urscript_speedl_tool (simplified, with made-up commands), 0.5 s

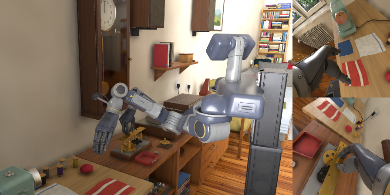R -90 577 1485, 8 99 10, -60 13 -79, 15, tips 15 31 124, 24 61 126, 7 61 125, -10 43 56, -22 42 51. L -180 461 1047, -7 99 14, 32 -11 94, 96, tips 15 12 123, 21 -106 124, 4 -106 125, -13 -107 122, -28 -104 102. Base. Camera 709, 0 24 97, 100 -2 0

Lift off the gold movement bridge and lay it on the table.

right: speedl(in_tool([0.077, 0.174, -0.043, -0.03, 0.14, 1.06]), a=5)
right: rq_move(254)
right: set_thumb([0.000, 0.000, 0.000])
right: set_index([0.000, 0.000, 0.000])
right: set_middle([0.000, 0.000, 0.000])
right: set_ring([0.000, 0.000, 0.000])
right: set_little([0.000, 0.000, 0.000])
left: speedl(in_tool([0.000, -0.001, 0.000, 0.00, 0.00, 0.00]), a=5)
left: rq_move(0)
left: set_thumb([0.000, 0.000, 0.000])
left: set_index([0.000, 0.000, 0.000])
left: set_middle([0.000, 0.000, 0.000])
left: set_ring([0.000, 0.000, 0.000])
left: set_little([0.000, 0.000, 0.000])
set_base([0.000, 0.000, 0.000])
